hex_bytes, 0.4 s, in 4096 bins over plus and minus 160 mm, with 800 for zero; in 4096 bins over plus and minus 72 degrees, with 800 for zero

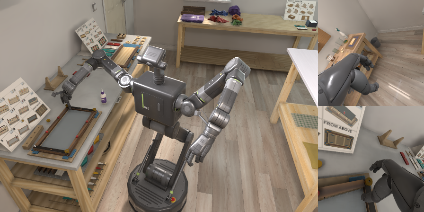R -656 1057 1355, 0 100 -1, -65 1 76, 75, tips 15 3 124, 23 92 125, 7 93 125, -10 40 66, -22 39 59. L 174 848 695, 0 100 0, 75 0 66, 46, tips 15 -16 124, 24 -77 125, 6 -77 125, -10 -40 66, -22 -39 60. Base. Camera 1119, 1 62 79, 100 -1 0

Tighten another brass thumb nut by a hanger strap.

7F68057F780080234E9628018CB8047FE73C80B8007388038008008008008008007FD80A7FF800800800855800800800800800800800800800800800800800800800800800800
